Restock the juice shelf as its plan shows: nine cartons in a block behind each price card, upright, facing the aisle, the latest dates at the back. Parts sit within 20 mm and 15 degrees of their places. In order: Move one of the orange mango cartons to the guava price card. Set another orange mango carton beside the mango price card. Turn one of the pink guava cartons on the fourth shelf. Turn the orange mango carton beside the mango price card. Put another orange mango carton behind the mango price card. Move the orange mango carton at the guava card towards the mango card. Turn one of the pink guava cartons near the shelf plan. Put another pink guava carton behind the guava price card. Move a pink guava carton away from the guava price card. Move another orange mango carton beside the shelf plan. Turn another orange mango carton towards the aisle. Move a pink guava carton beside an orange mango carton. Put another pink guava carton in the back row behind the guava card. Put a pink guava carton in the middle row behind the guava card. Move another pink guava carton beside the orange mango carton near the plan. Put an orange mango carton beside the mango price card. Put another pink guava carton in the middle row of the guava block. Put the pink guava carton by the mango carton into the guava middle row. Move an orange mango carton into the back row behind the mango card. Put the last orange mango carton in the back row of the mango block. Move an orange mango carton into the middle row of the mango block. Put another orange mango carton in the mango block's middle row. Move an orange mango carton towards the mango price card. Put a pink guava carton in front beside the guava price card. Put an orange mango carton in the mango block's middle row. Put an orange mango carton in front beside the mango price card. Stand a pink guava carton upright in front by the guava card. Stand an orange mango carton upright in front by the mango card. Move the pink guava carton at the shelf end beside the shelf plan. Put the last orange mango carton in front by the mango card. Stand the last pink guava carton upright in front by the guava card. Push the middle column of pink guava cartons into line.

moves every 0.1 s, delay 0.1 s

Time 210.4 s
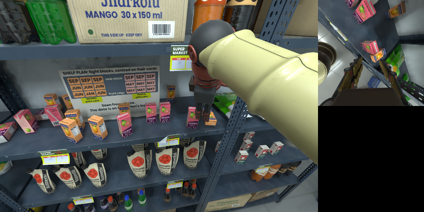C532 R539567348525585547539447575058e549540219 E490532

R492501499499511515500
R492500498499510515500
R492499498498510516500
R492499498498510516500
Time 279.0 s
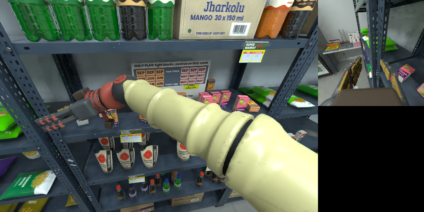C532 R412565332408538508509500600063e545538246 E490532

hold
hold
hold
hold
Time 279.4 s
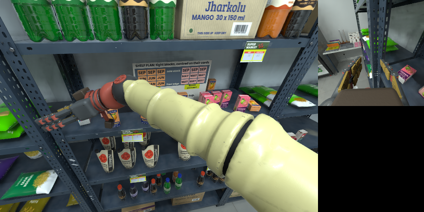C532 R412565332408538508509501600063e543538245 E490532

hold
hold
hold
R503498502496501500500
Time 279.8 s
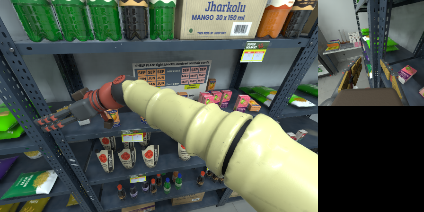C532 R412565331408538508509500600063e543538245 E490532

R505498505492503500500
R506498508488504501500
R507497509485505501500
R508497510483506501500
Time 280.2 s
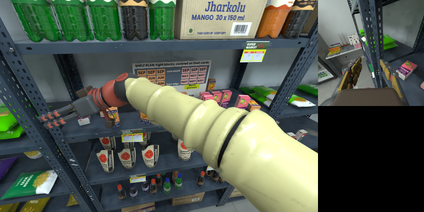C532 R413565334408538507514515598063e542538247 E490532

R509498511482506501500
R508498511482506501500
R508497512483506501500
R508498511483506501500
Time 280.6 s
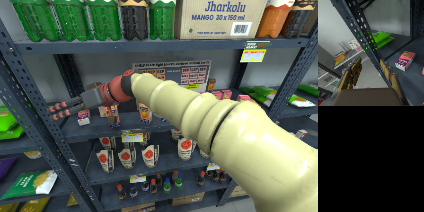C532 R416564339408539505522541589063e540538249 E490532

R508498511483506500500
R508497511483506500500
R508497511482506501500
R508497511482506501500
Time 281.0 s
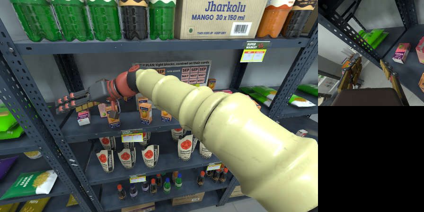C532 R419564345408540503529562572063e538537253 E490532

R508498511483506501500
R508497511483506501500
R508497510483506500500
R508496510483506500500
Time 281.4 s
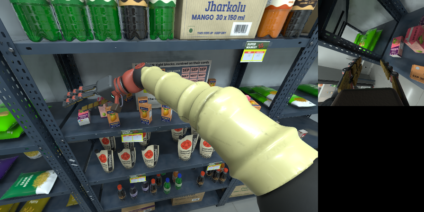C532 R422564350408539501534579550063e536538257 E490532

R508496511483506500500
R507497511482506501500
R507497511482506501500
R508497511483506500500
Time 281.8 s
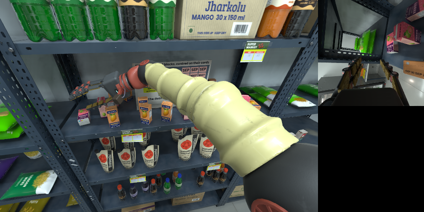C532 R425563355408539499538590523063e535538261 E490532

R508496511483506500500
R508497510483506500500
R507497510483506500500
R507497511483506500500
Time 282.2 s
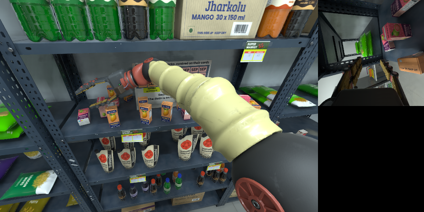C532 R428562360408539497539592495063e534538265 E490532

R508497511483507500500
R508498510482506500500
R508499510482506500500
R508500511483506500500
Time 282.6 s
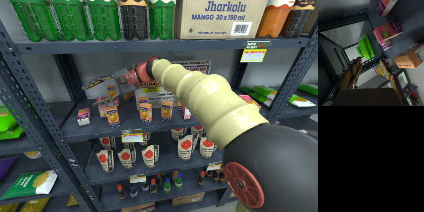C532 R431562365408538495538587467063e533539270 E490532

R507500511483506499500
R508500511483506498500
R508501510483507498500
R508501510483507498500
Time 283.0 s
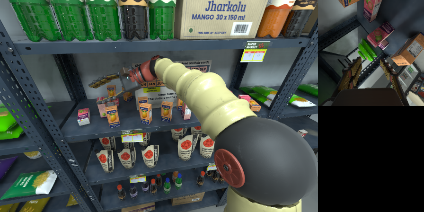C532 R434563371408539494535574442063e532540275 E490532

R508501509483506498500
R508502510483506497500
R507502510483506497500
R507503509483506497500
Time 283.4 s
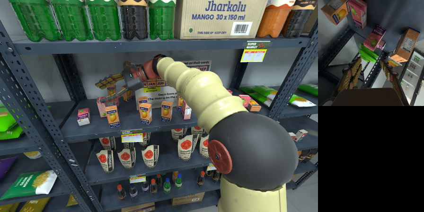C532 R436565375409541493531554422063e531541279 E490532

R508504509483507497500
R508504508483507496500
R507504507484506496500
R505505508484506496500
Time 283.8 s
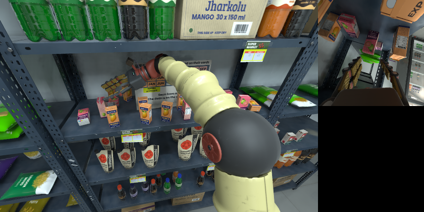C532 R439567379411544491524530408063e531543284 E490532

R504506508485506496500
R503505507488504497500
R503502505492503498500
R502501502496502499500
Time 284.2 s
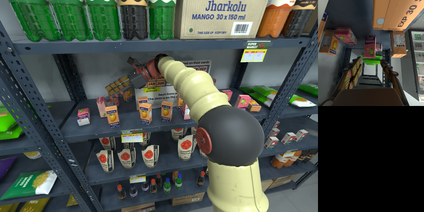C532 R440570383412547488518509402063e530545290 E490532

hold
R501498498500500500500
hold
hold
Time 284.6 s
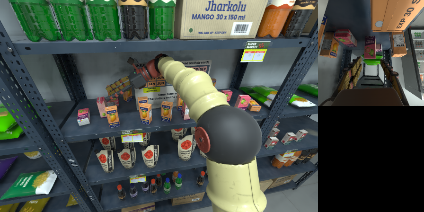C532 R440570383413547488517506402063e529545291 E490532

hold
hold
R501498499
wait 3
R499502499498501498500
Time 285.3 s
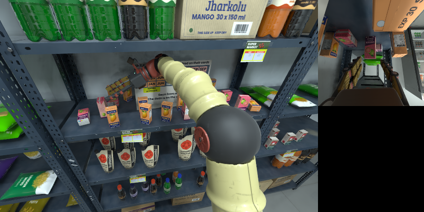C532 R440570384413547488517506402063e529545291 E490532

R496505499497503497500
R493507500497503496500
R492507501498502496500
R492506501500501496500
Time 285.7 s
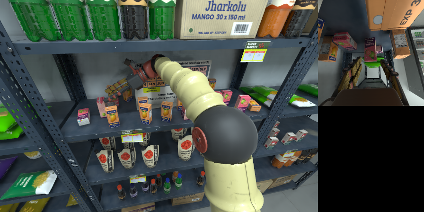C532 R437573384415551489514502401063e528545291 E490532

R492506499500500496500
R493505497501500496500
R493504497501500497500
R493504497501500497500
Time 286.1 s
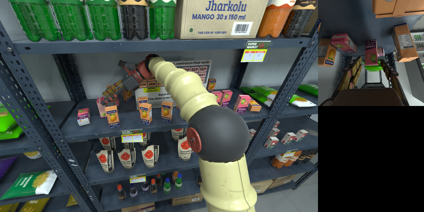C532 R433577384418556489514501401063e526546292 E490532

R494504498500500497500
R497502499
hold
hold
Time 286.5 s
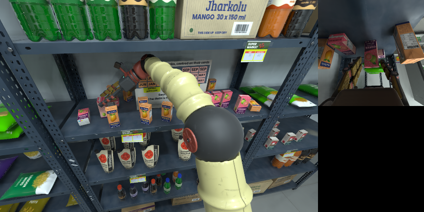C532 R431579384420559489514501401063e524547293 E490532

R502498498500500500460
R502498498500500500460
R501498499500500500460
hold
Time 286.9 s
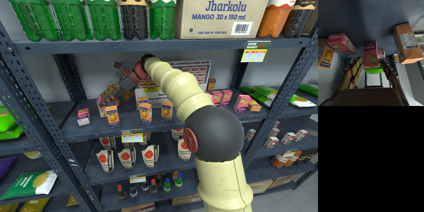C532 R431579383420559489514501401060e524547293 E490532

R501498499501500500460
R502498499501500500460
R502498498500500500490
R502498499500500500490
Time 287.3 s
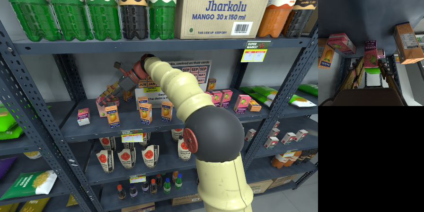C532 R431579384420559490514501401046e524547293 E490532

R501498499500500501490
hold
R502495499499500502500
R502490499499500504500
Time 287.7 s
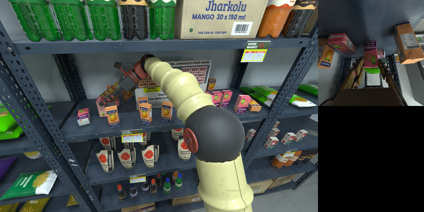C532 R431578384420558489514501401045e524547293 E490532

R503485499500501506500
R505484498500502507500
R506486498499502506500
hold
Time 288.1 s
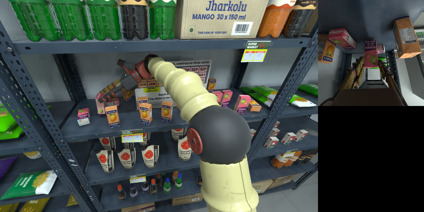C532 R432573383415551490512501401045e526546291 E490532

R502497500500500501500
hold
hold
hold
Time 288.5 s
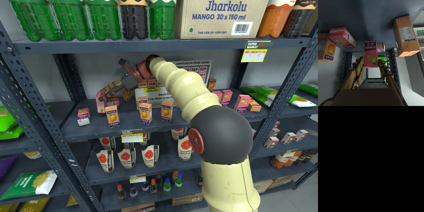C532 R432573384414550490512501401045e527546291 E490532

hold
hold
R512493500500504503500
R524488501500508507500
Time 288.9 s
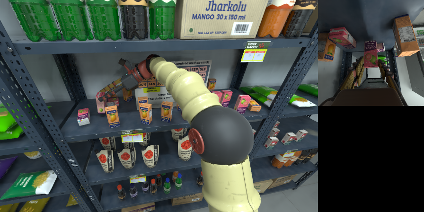C532 R432573384414550491511501401045e527546291 E490532

R536482501501511510500
R542480502500512510500
R543479503500513510500
R543480503500514511500
